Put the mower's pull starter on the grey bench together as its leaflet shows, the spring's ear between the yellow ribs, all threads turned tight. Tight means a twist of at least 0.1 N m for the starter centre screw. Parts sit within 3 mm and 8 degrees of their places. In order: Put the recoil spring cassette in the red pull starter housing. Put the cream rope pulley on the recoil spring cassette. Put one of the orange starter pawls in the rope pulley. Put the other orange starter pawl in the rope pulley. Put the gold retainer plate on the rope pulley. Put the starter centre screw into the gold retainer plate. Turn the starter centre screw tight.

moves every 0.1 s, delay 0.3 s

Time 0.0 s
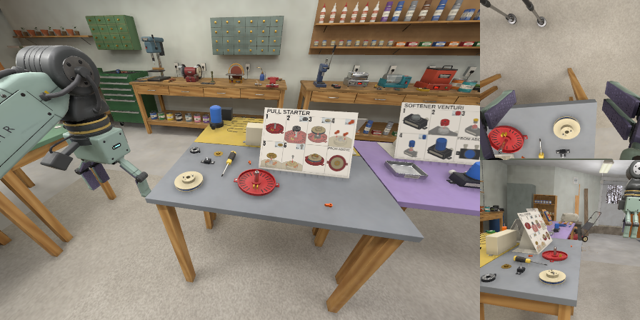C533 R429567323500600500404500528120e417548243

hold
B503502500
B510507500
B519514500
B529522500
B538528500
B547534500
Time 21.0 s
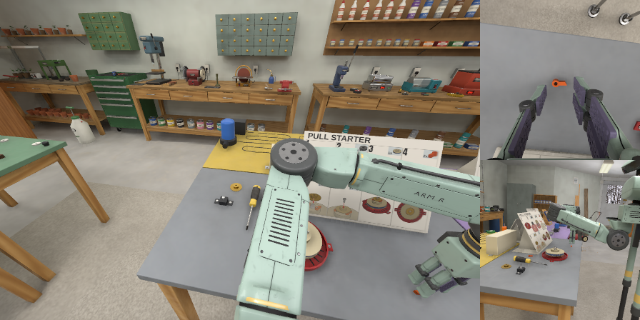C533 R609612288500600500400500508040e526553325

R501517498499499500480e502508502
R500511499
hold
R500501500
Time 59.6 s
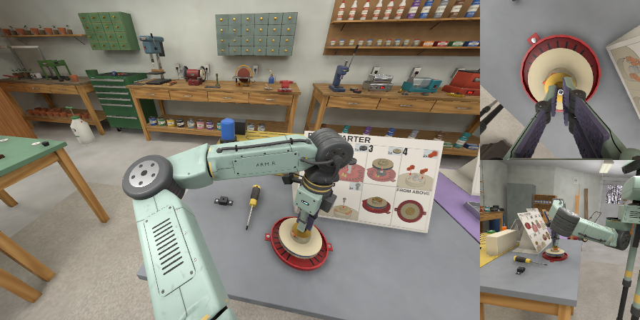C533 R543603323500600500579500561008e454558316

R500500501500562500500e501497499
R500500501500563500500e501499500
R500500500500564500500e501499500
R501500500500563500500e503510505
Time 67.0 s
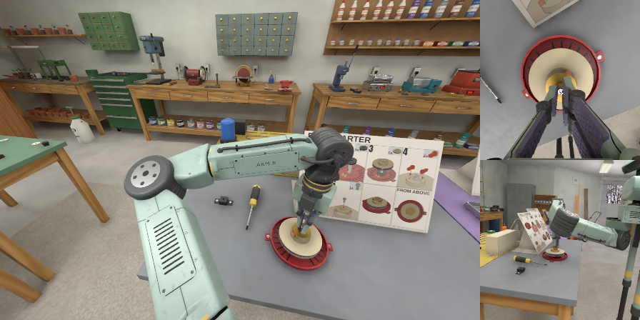C534 R543602323500600500569500428006e454558317

hold
hold
hold
R500500500500475500500e498487495
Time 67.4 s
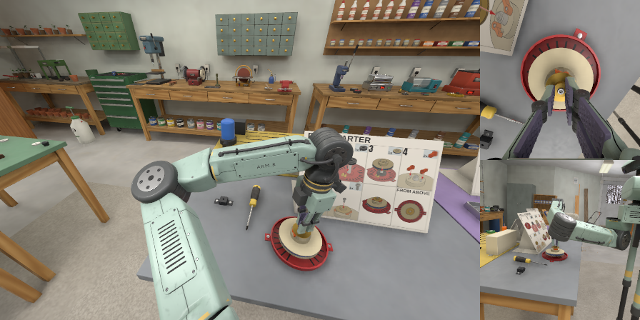C534 R543603323500600500523500403015e455563318

R499499500500450500500
R499499500501437500500e496472488
R500500500500436500500e496471487
R500500500500437500500
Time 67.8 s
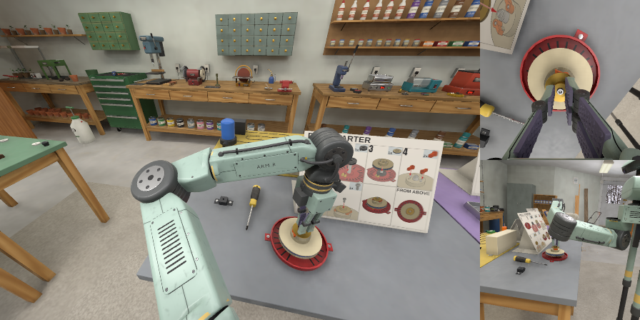C534 R543602323500600500534500406015e455561318

R500500499500438500500e499486493
R499500499500438500500e500497498
R499500500500437500500e499499499
R500500500500438500500e500500500
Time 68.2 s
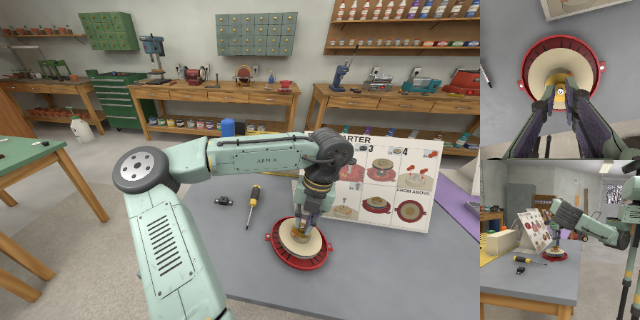C533 R543602323500600500595500469015e453550313

R501500499500437500500e500496498
R501500499500438500500e500500500
R500500500500437500500e500504502
R501500500500436500500e501501501
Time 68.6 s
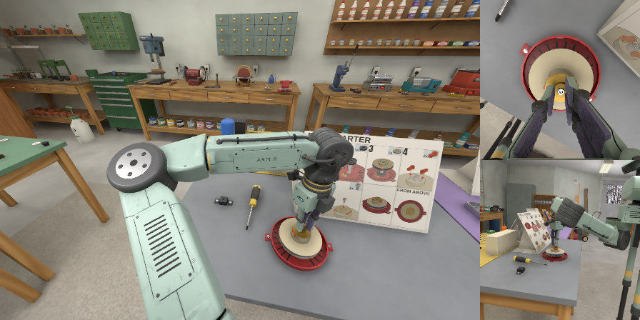C533 R542602323500600500584500555015e453548312

R501500500500436500500e501501501
R501500500500437500500e500502501
R501500500500437500500e501501501
R500500500500438500500e501501501
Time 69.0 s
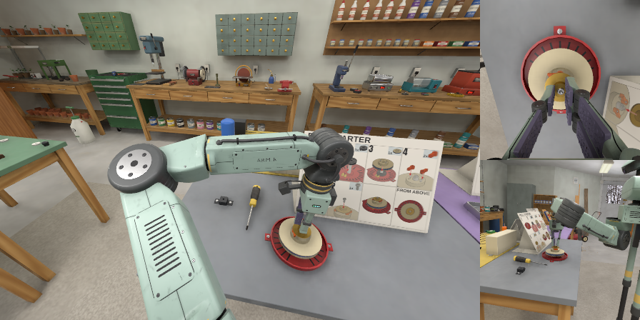C534 R543602322500600500510500599015e453549312

R500500500500438500500e501497499
R500500500500437500500e501500500
R500500501500436500500e501497499
R501500501500436500500e501499500
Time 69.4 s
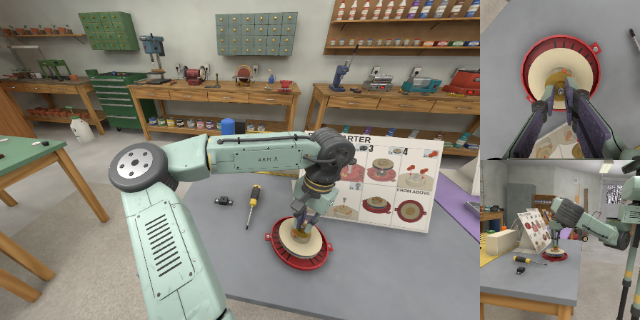C533 R543602322500600500428500570015e453549313

R500500501500438500500e501503502
R500500500500437500500e500501500
R500500501500437500500e501501501
R499500501500437500500
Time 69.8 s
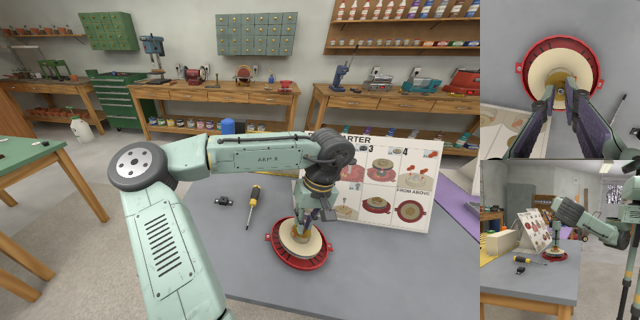C534 R543602323500600500401500488015e453548312

R500500500500442500492
R499500500500464500500
R500499500500488500500
R500500500500501500500
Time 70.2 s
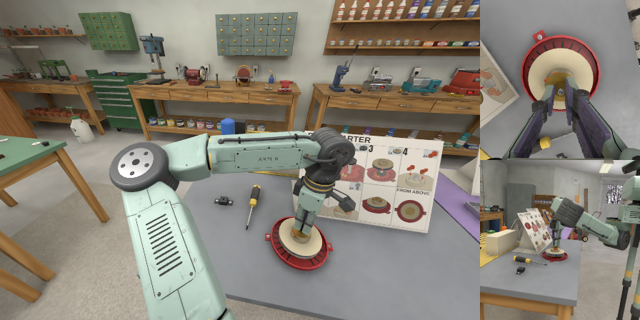C534 R543602323500600500448500415015e454547312

R500500500500502500497
hold
hold
R500500500500525500500
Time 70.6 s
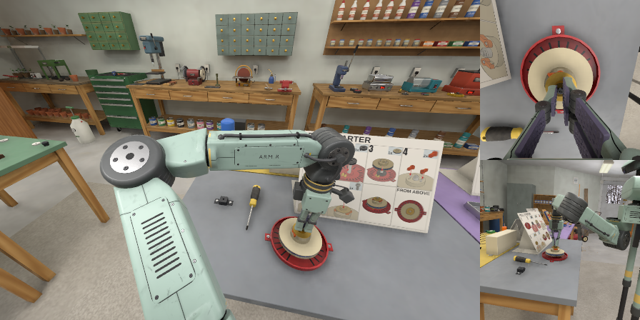C534 R543602323500600500476500403008e454544310

R501500499500550500500e500523512
R501500499500562500500
R501500499500563499500
R500500499500563500500e502527511
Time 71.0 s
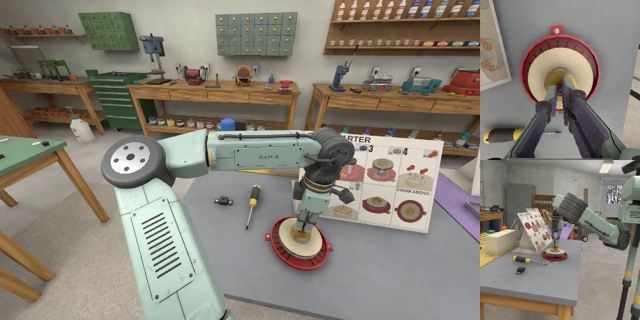C533 R543602323500600500464500407007e453546311

R500500499500564500500e501511504
R500500499499563500500e501505502
R500500499499563500500e498499499
R500500499499564500500e499498499
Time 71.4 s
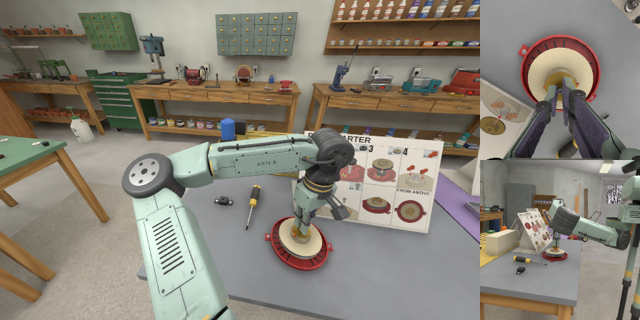C534 R543602323500600501405500469007e454557316

R500500499500562500500e499498499
R499500499500562500500e499499499
R499500499500562500500e500503501
R499500500500563500500e500501500
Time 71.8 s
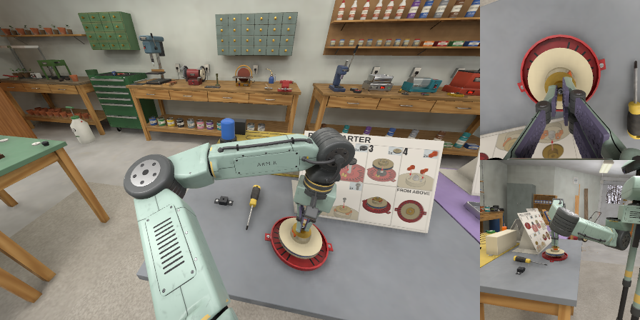C534 R543602323500600500417500556007e454557316

R499500500499564500500e500503501
R499500500500562500500e500499499
R499500500500562500500e500501500
R499500500500563500500e500498499
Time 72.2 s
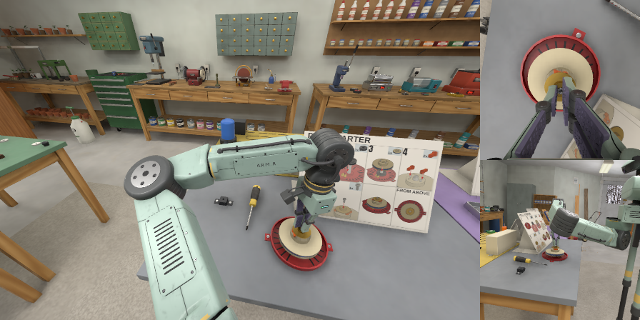C534 R543603322500600500492500600007e454558316

R499500500500563500500e500498499
R500500500500562500500e500500500
R500500501500563500500e500500500
R500500501500564500500e502504502
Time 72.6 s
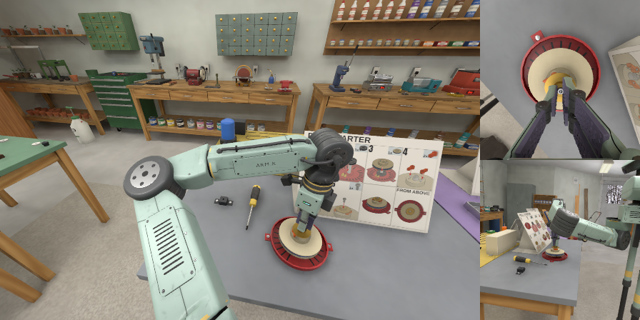C534 R543602323500600500573500569007e454558316

R500500501500563500500e501499500
R500500501500563500500e502504502
R500500500500563500500e501499500
R501500500500562500500e502503502
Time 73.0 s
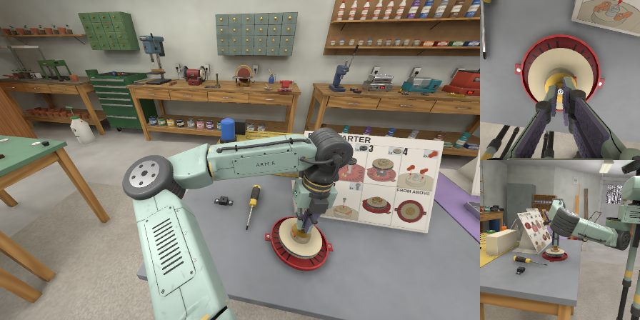C533 R543602323500600500599500487007e454558317

R501500500500557500508
R500500500500535500500e503512505
R500500500500512500500
hold
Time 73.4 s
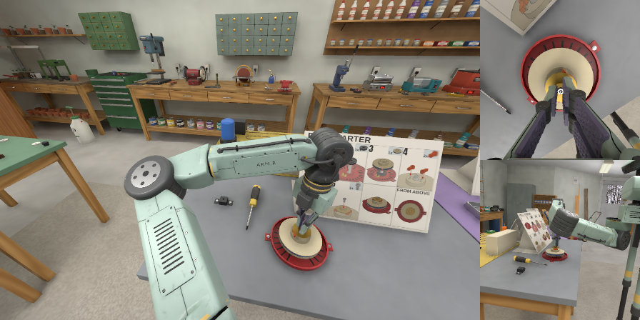C534 R543603323500600500551500414007e454559317

hold
hold
hold
hold
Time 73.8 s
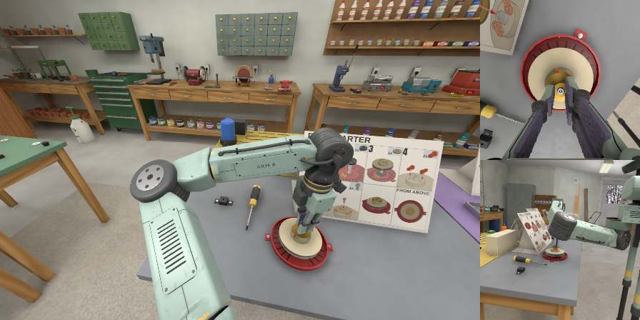C533 R543603323500600500523500403015e455562318

R500500500500476500500
R501499500500453500500e497479492
R500499501500442500500
R500499501500442500500e497473488
R500500501500443500500
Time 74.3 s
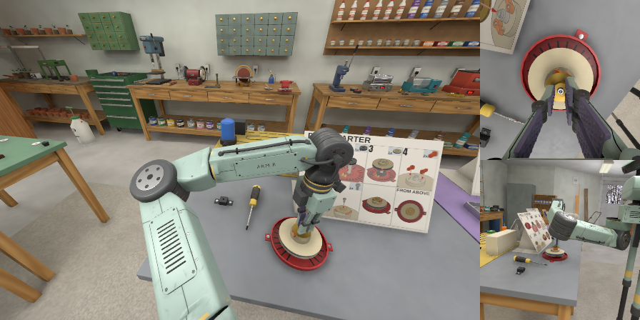C534 R543603323500600500534500406015e455561318

R499500501500441500500e498484492
R499500501500442500500e498491495
R498500501500442500500e498501499
R498500500500442500500
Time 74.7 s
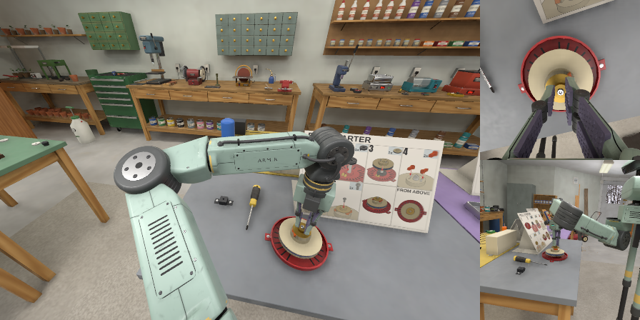C534 R543602323500600500592500462015e454550313

R498500500500442500500e497501499
R497500499501442500500e498499498
R498500498500441500500e498503500
R498500498500441500500e499503500
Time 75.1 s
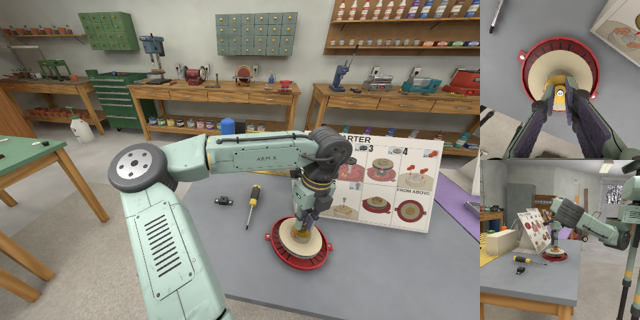C534 R542602324500600500591500542015e453548312

R499500498500441500500e499502500
R500501497500442500500e500503501
R500500497500441500500
R501500497500442500500e501499500
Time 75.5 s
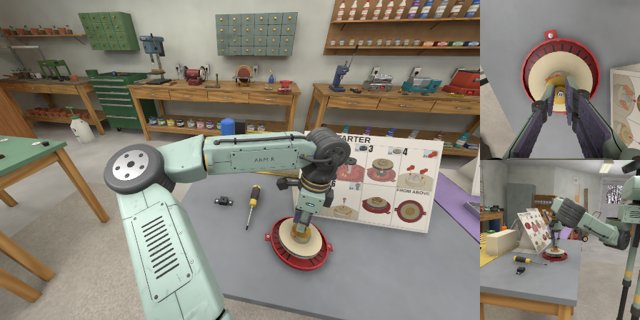C533 R541602323500600500530500595015e452549312

R501500498500445500485
R502502498500468500500
R500502500500490500500
R500502500
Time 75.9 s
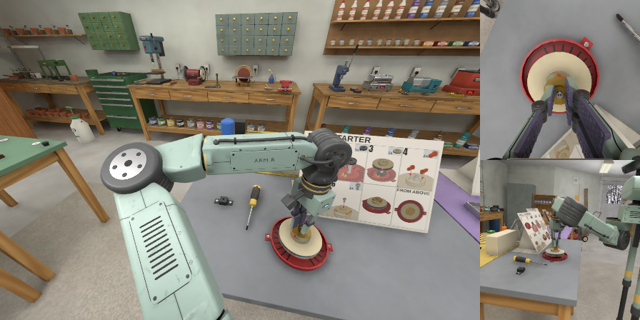C533 R541602322500600500449500586015e452548311

hold
hold
hold
hold
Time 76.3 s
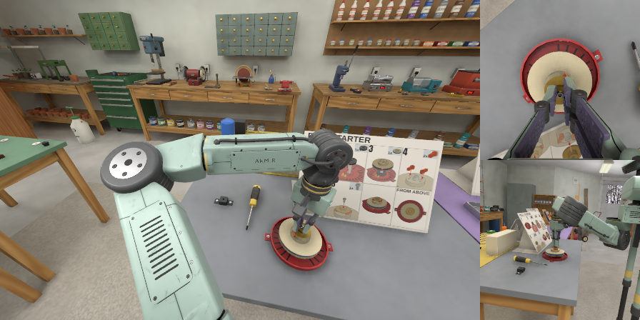C533 R542603322500600500428500569010e452547311

R499502501500526500500
R498502502500551500500e500526511
R499502503499563501500
R499502503500563501500e503524511
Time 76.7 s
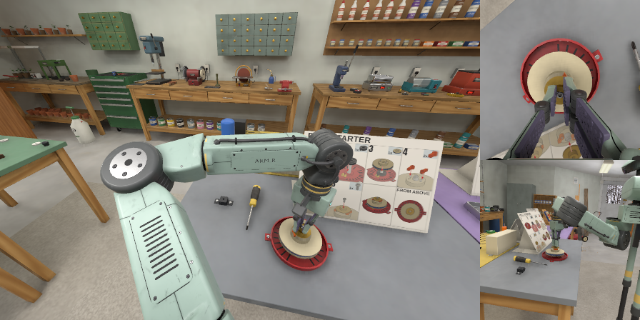C533 R542603322500600500428500569009e452547311

R500502503500564500500e502511505
R501502503500564500500e501504502
R502502503500564500500e502502502
R502502503500563500500e502500501
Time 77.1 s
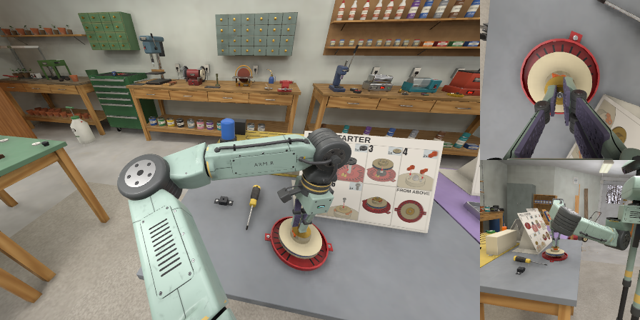C533 R541603323500600500497500600009e453557315

R503502502500564500500e503501502
R503502501500563500500e503501502
R503502501500553500500e502498501
R502502500500542500500
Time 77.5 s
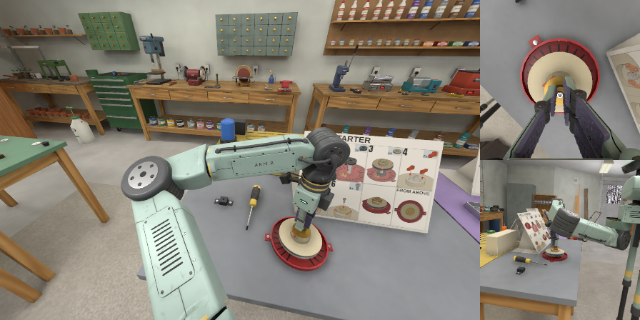C533 R542603324500600500576500565009e453558316

R502502500500536500500e503505503
R502502500500535500500e501496499
R502502499500534500500e501496499
R502502499500534500500
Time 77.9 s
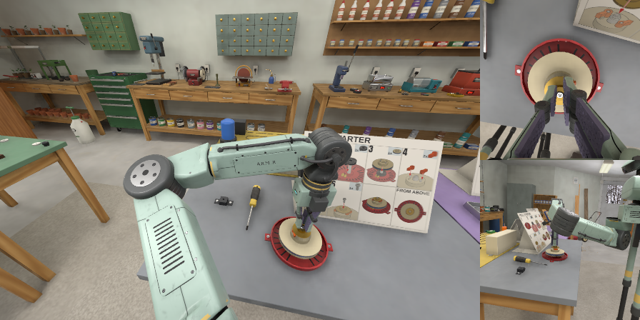C533 R543603325500600500600500496009e454558317

R502502499500534500500e502502502
R502502499500535500500e501495499
R501502499500534500500
R501502498499534500500e502510504
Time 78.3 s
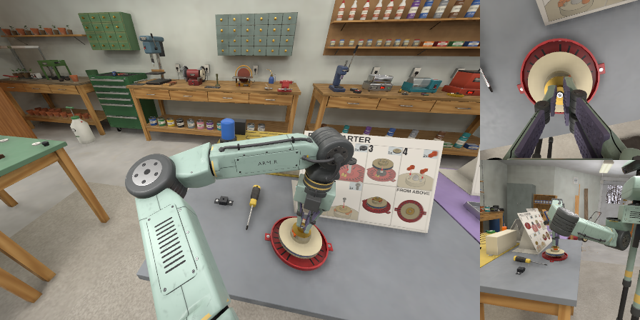C533 R544602324500600500587500451009e455558317

R501502498499535500500
R501502498500532500500e503512505
R501502499500522500500
R501502500500509500510
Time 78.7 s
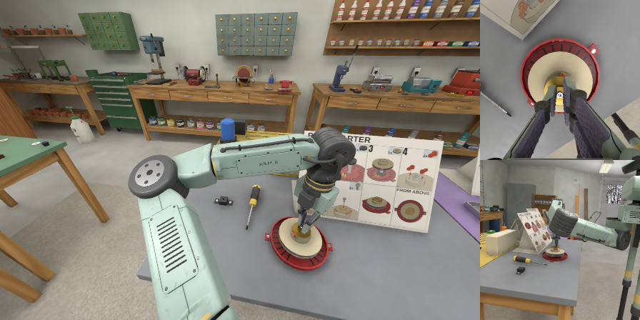C533 R544602324500600500555500416009e456559318

R500501500500500500505
R500499500500497500500
hold
hold
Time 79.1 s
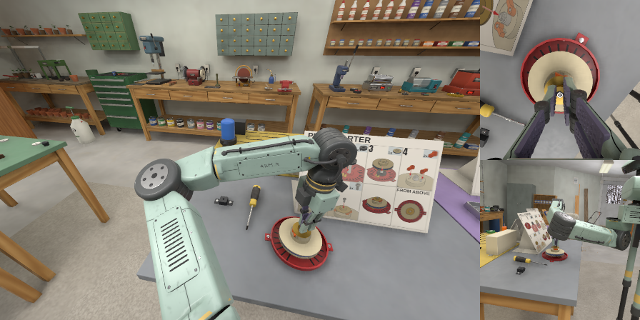C533 R544603323500600500528500404010e457562319

hold
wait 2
R500492500
R500482499500500500540
R498469496500500500540e501483496
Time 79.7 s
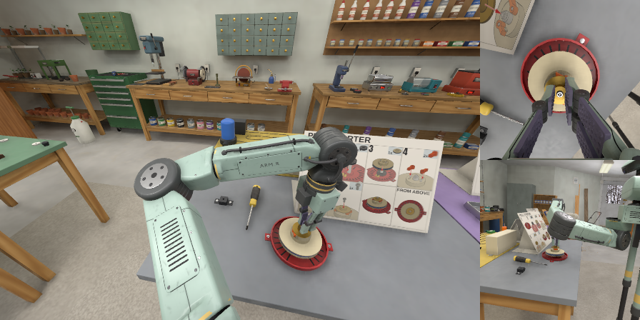C533 R544602323500600500530500405015e457562319

R496462491500500500540e500478493
R492458483500500500540e497478491
R490462478e495481490
R490472479e494485491
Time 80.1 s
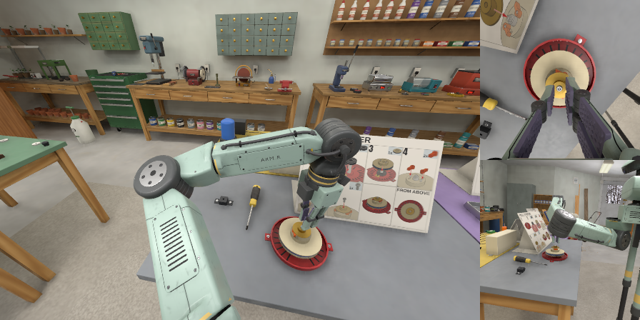C534 R544595322500600500530500405019e457558318

R493482484
R496492492
hold
hold
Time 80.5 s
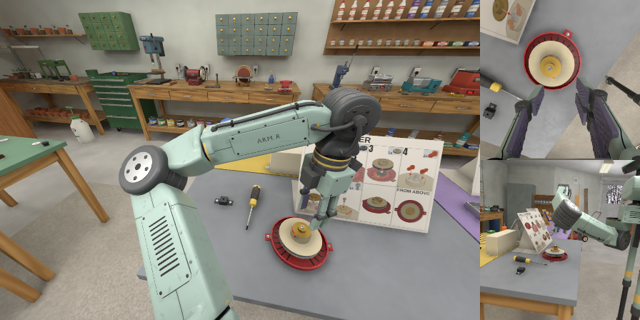C533 R540580315500600501530501405053e455550315

R500500500
hold
hold
hold
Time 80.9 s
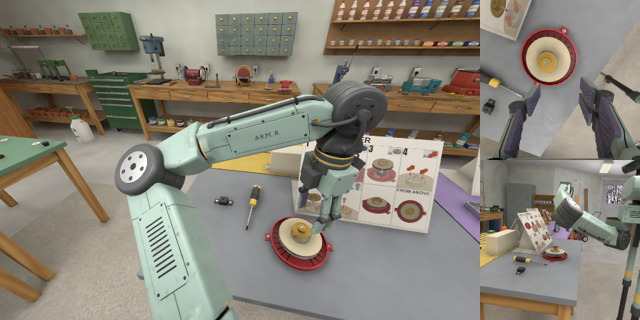C534 R539578313500600500530500405059e455549314

hold
hold
hold
hold
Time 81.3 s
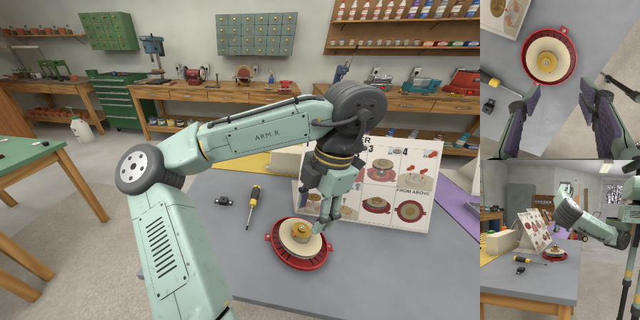C533 R539578313500600500530500405059e455549314

hold
hold
hold
hold
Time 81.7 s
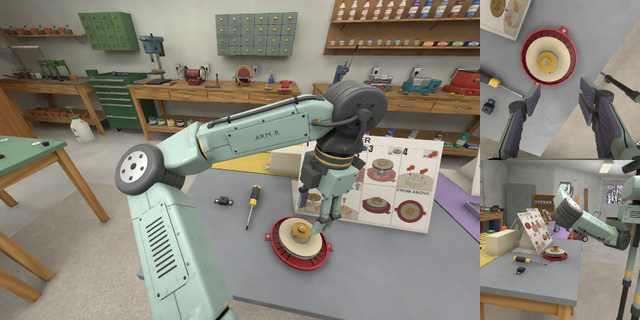C533 R539578313500600500530500405059e455549314

done
